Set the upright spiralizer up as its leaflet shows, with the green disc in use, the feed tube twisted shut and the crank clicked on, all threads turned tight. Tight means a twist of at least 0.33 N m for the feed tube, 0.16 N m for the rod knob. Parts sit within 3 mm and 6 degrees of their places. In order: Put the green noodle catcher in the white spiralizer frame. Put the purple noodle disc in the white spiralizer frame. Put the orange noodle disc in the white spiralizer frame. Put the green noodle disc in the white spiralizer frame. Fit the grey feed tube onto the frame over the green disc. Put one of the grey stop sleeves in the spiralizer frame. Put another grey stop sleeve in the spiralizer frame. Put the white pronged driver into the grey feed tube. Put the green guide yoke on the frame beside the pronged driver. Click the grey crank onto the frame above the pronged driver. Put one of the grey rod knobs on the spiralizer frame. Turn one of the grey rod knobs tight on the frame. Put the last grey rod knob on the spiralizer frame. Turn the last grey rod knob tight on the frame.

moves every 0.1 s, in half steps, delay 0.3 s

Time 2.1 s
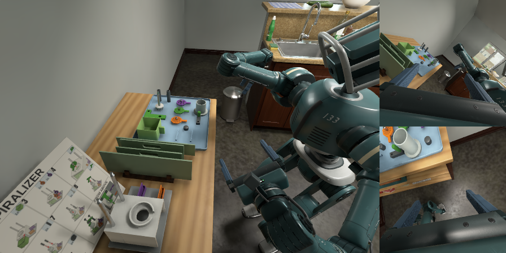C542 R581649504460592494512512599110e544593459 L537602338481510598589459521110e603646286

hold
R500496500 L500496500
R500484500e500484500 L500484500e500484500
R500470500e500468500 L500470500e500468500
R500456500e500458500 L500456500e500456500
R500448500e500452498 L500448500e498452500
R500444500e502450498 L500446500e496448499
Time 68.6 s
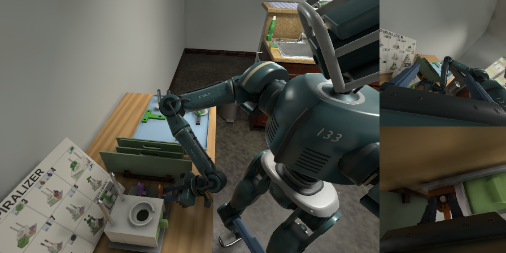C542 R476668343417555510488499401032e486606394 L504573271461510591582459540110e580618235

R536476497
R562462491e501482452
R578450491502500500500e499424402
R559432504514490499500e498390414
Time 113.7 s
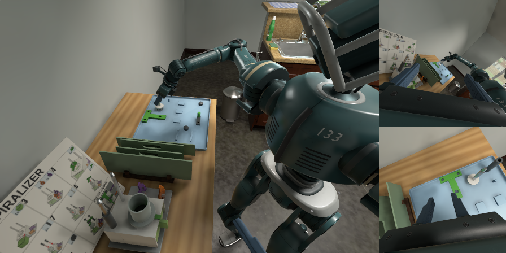C542 R463641462453587517533500594042e559582476 L504573271461510591582459540110e580618235

R556508622500512502500e558498492
R547510620500512502500e542506494
R512516610501516504500e498510500
R469520592501516504500e454514507 Le504498499
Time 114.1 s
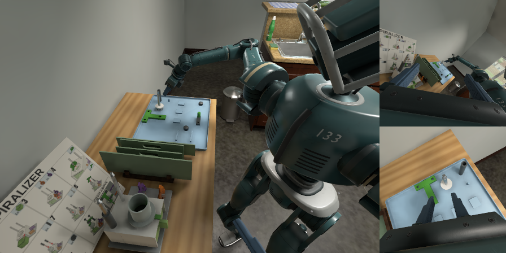C542 R474644488454586521542500591042e572581475 L504573271461510591582459540110e579619235

R440522560502514501500e431518511
R429514531502510501500
R443512512500506502500
R462506503500504500500
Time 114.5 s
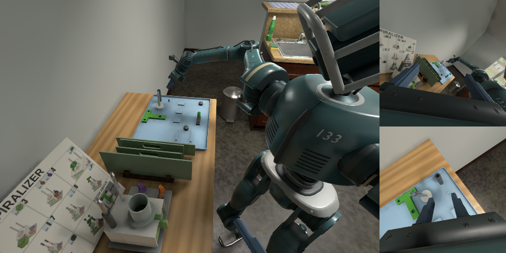C542 R471648508455585526551501586042e567584476 L504573271461510591582459540110e580618235

R479502499
hold
hold
hold
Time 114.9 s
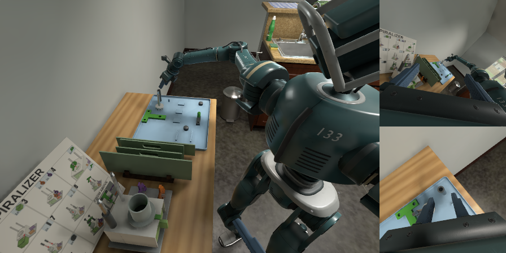C542 R462649510455585528554500584042e557585476 L504573271461511591582459540110e580618235

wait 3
R495512503
R487526507
R481538509500500502500
R478542511
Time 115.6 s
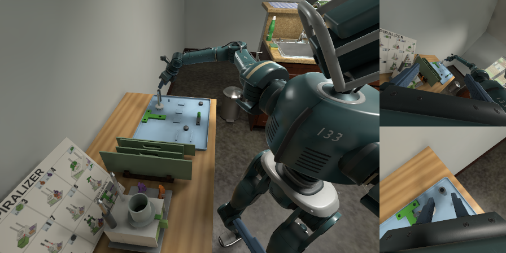C542 R462649510455585528554500584042e556585476 L504573271461510591582459540110e580618235

R479542513
R480538511
R485528508
R491518506
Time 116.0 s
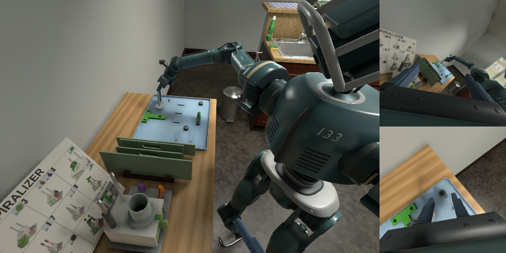C542 R458657512455584529554501584042e549586475 L504573271461510591582459540110e580618235

R497508503
R498502500500502500500
hold
R500500500500500500460
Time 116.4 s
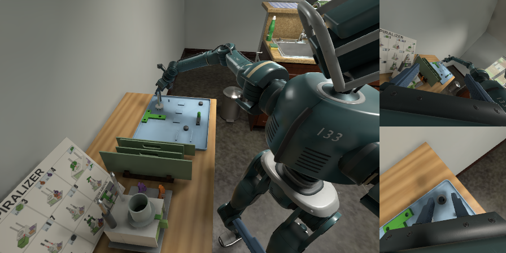C542 R455663514455584529554500584042e545587475 L504573271461511591582459540110e580618235

R500500500500500500460
R500500502500500500462
hold
R500500500
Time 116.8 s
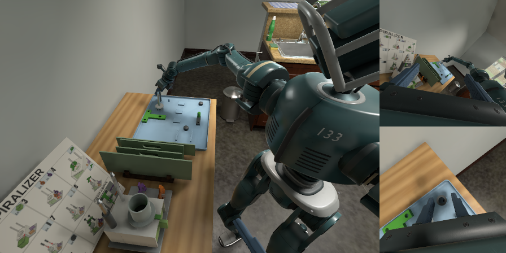C542 R455663514455584529554500584034e545587475 L504573271461510591582459540110e580618235

hold
hold
hold
R500480500
R500456500e519502504
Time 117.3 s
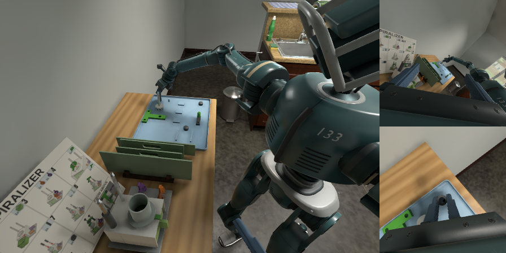C542 R455663514455584529554500584020e545587475 L504573271461510591582459540110e580618235

R502428500
R501404496500498500500
R504394481502496500500
R507396459501494498500
R510406430500488498500
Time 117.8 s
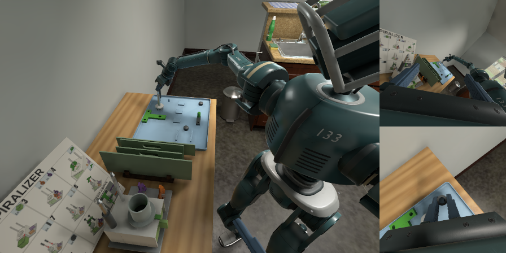C542 R455652514455584529554500584020e550586475 L504573271461511591582459540110e580618235

R512420405499484496500e527494502
R515434390499482496500e521498501
R515444383499482496500e510496500
R516458377499480496500e508494500
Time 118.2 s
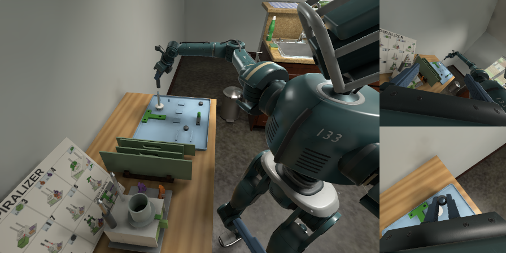C542 R457631503454585526549500587020e556583476 L504573271461510591582459540110e580618235

R517470373499480494500e500496500
R516478371497480497500e492498500
R516486369497478497500e484502500
R513488367499478496500e467500498
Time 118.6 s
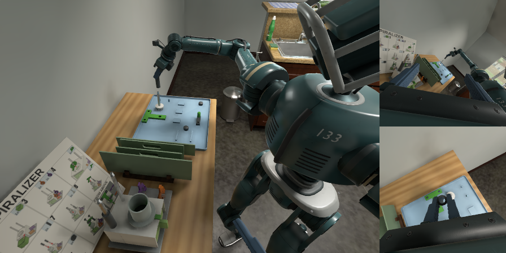C542 R460618474453586519535499594020e558582476 L504573271461510591582459540110e580618235

R511490366499478496500e452500495
R509490366497478497500e443502493
R505488367498478499500
R499486369498478499500
